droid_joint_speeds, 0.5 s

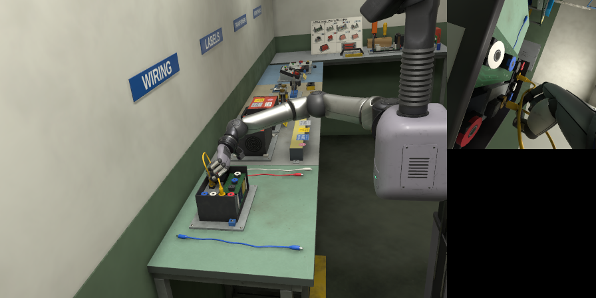R joints 86 49 86 79 -27 -45 -141, 607 -68 965, 70 45 -55, -50 86 7, 0, tips 11 32 91, 15 46 93, 6 38 53, -9 36 46. Torso joints 745. Base. Camera 236 927 1523, 27 -87 -40, -96 -24 -12

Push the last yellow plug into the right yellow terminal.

[-0.03, -0.02, 0.01, -0.04, 0.01, -0.01, -0.04, 1.00, 0.001, 0.005, -0.004, 0.003, -0.005, -0.008, 0.000, 0.000, 0.000, 0.000, 0.000, 0.000, 0.000, 0.000, 0.000, 0.000]
